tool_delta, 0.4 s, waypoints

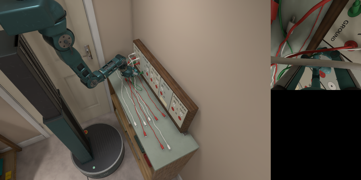R -3 936 941, 69 64 32, 59 -76 27, 18, tips 0 30 107, 9 5 152, -10 6 152. Base. Camera 1864, -2 77 64, 100 2 0

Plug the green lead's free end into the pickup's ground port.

R500500500500500500499t500500499i480489489m520488488 B500500500
